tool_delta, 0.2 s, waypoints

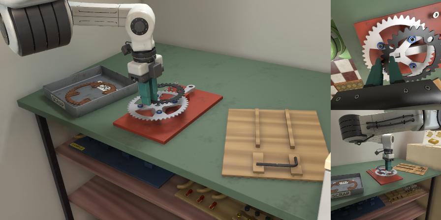R -88 490 960, 0 100 -1, 64 0 77, 18. Base. Camera 575, -4 48 87, 100 9 0

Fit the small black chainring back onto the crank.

R500496501500500500482 B500500500
